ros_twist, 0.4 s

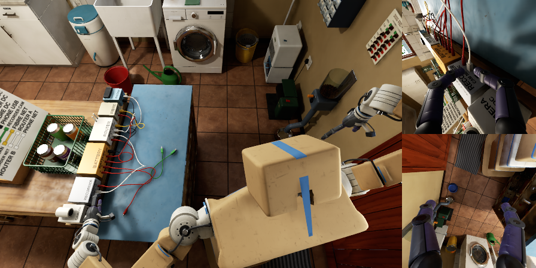R 227 -438 266, 0 0 -100, 0 100 0, 126, tips 0 -74 146, 0 74 147. L 265 675 82, 81 5 -58, -58 16 -80, 17, tips 0 17 146, 0 -16 146. Base. Camera -54 227 1077, 47 -9 -88, -24 -97 -3

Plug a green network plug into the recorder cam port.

right_twist: {linear: {x: -0.001, y: 0.000, z: 0.000}, angular: {x: 0.00, y: 0.00, z: 0.00}}
right_gripper: {position: 0.126}
right_thumb: {thumb_x: 0.000, thumb_y: 0.000, thumb_z: 0.000}
right_index: {index_x: 0.000, index_y: 0.000, index_z: 0.000}
left_twist: {linear: {x: -0.011, y: -0.051, z: 0.049}, angular: {x: 0.41, y: 1.19, z: -0.01}}
left_gripper: {position: 0.021}
left_thumb: {thumb_x: 0.000, thumb_y: 0.003, thumb_z: 0.000}
left_index: {index_x: 0.000, index_y: -0.006, index_z: 0.001}
cmd_vel: {linear: {x: 0.000, y: 0.000}, angular: {z: 0.000}}
